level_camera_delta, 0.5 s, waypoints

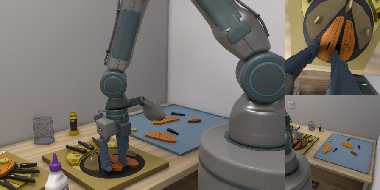R -64 425 896, 6 100 6, 77 -8 63, 41. Base. Camera 472, 0 24 97, 100 0 0

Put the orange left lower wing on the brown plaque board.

R499506500500500500490 B500500500
